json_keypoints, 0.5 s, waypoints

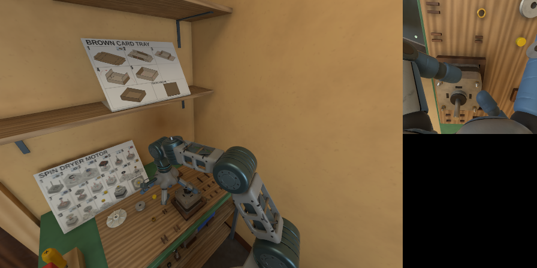R 486 101 154, 0 0 -100, 93 -37 0, 35, tips 0 -27 128, 122 0 140, 0 27 127, -123 0 139. Base. Camera 24 129 728, 80 -33 -50, -38 -93 0
{"arm": {"points": [485.5, 101.4, 273.7, 460.1, 111.4, 153.7, 511.1, 90.9, 153.8], "thumb": [0.0, -27.4, 127.6], "index": [122.4, 0.0, 139.7], "middle": [0.0, 26.6, 127.3], "ring": [-122.6, 0.0, 139.5]}, "base": [0.0, 0.0, 0.000]}

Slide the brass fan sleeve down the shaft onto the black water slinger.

{"arm": {"points": [475.8, 188.3, 210.7, 450.6, 198.7, 90.6, 501.5, 178.4, 90.7], "thumb": [0.0, -27.6, 127.6], "index": [123.9, 0.0, 138.0], "middle": [0.0, 26.7, 127.2], "ring": [-124.0, 0.0, 137.8]}}
